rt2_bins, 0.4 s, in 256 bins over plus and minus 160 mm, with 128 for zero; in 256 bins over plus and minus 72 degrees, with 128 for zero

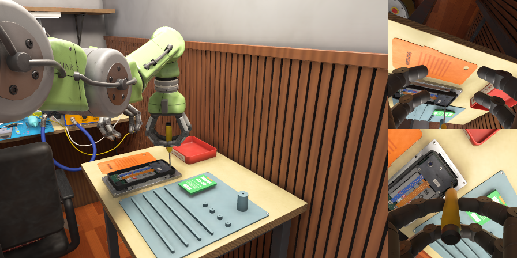R 518 98 923, 0 0 -100, 73 -69 0, 11, tips 18 -14 130, 18 13 130, -18 6 129, -18 -6 129. L 506 323 895, 9 -42 -90, 98 21 0, 60, tips 19 38 139, 18 -38 138, -18 -38 138, -18 38 138. Base. Camera 116 -478 1218, 61 72 -34, 76 -65 0

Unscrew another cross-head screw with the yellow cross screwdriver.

0 128 128 129 128 128 128 255 128 128 128 128 128 128 128 128 128 128 128 128 128 128 128 128 128 128 133 128 128 128 128 128 128 128 128 128 128 128 128 128 128 128
